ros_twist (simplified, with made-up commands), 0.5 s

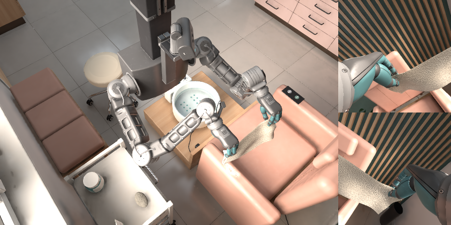R 573 -4 769, 36 1 -93, 93 3 36, 1, tips 19 35 126, 21 53 126, 5 48 126, -13 47 122. L 568 224 773, 36 1 -93, -93 -4 -36, 3, tips 11 -33 126, 21 -52 126, 3 -50 127, -13 -48 122. Base. Camera 750 -427 1796, -41 27 -87, 57 82 -1

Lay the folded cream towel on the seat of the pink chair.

right_twist: {linear: {x: 0.000, y: 0.000, z: 0.000}, angular: {x: 0.00, y: 0.00, z: 0.00}}
right_gripper: {position: 0.000}
right_thumb: {thumb_x: 0.000, thumb_y: 0.000, thumb_z: 0.000}
right_index: {index_x: 0.000, index_y: 0.000, index_z: 0.000}
right_middle: {middle_x: 0.000, middle_y: 0.000, middle_z: 0.000}
right_ring: {ring_x: 0.000, ring_y: 0.000, ring_z: 0.000}
left_twist: {linear: {x: 0.000, y: 0.000, z: 0.000}, angular: {x: 0.00, y: 0.00, z: 0.00}}
left_gripper: {position: 0.000}
left_thumb: {thumb_x: 0.000, thumb_y: 0.000, thumb_z: 0.000}
left_index: {index_x: 0.000, index_y: 0.000, index_z: 0.000}
left_middle: {middle_x: 0.000, middle_y: 0.000, middle_z: 0.000}
left_ring: {ring_x: 0.000, ring_y: 0.000, ring_z: 0.000}
cmd_vel: {linear: {x: 0.150, y: 0.013}, angular: {z: 0.569}}
